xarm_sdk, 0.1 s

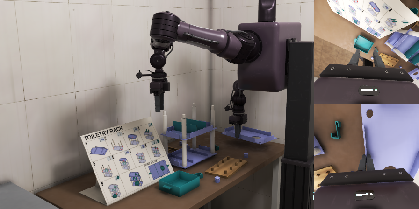R 349 -370 80, 1 0 -100, -21 -98 0, 2. L 415 268 352, 0 0 -100, 34 -94 0, 40. Base. Camera -526 1471 685, 61 -77 -20, -79 -62 -3
right.set_servo_cartesian([349.4, -370.3, 80.1, -179.7, -0.4, -11.8])
right.set_gripper_position(18)
left.set_servo_cartesian([414.8, 267.7, 352.1, 179.9, 0.1, 19.8])
left.set_gripper_position(307)
base.move(0.0, 0.0, 0.0)

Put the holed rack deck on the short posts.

right.set_servo_cartesian([349.4, -368.7, 130.4, -179.7, 0.1, -6.4])
right.set_gripper_position(0)
left.set_servo_cartesian([414.4, 267.9, 352.2, 179.8, 0.1, 19.8])
base.move(-0.1, 0.0, 0.0)
